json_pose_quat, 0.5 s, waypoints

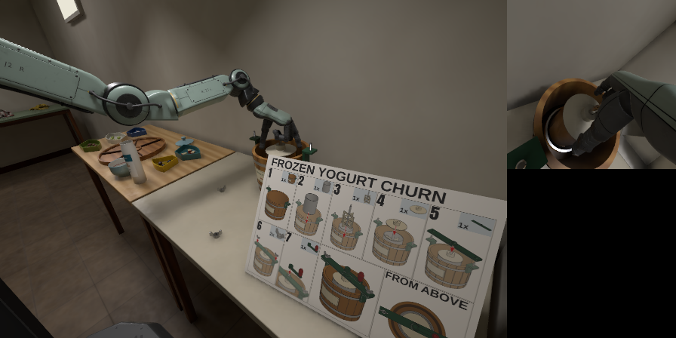R 853 96 174, 2 -1 -100, 80 -60 3, 83, tips 19 -13 147, 19 125 148, 8 53 90, -13 49 80. Base. Camera 473 -618 505, 31 83 -46, 91 -39 -10
{"arm": {"position": [0.853, 0.096, 0.174], "rotation": [0.011, 0.893, 0.449, 0.008], "gripper": 0.083, "thumb": [0.019, -0.013, 0.147], "index": [0.019, 0.125, 0.148], "middle": [0.008, 0.053, 0.090], "ring": [-0.013, 0.049, 0.080]}, "base": [0.000, 0.000, 0.000]}

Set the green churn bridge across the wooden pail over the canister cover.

{"arm": {"position": [0.853, 0.096, 0.186], "rotation": [0.013, 0.893, 0.449, 0.012], "gripper": 0.072, "thumb": [0.019, -0.005, 0.149], "index": [0.019, 0.115, 0.150], "middle": [0.008, 0.052, 0.090]}}
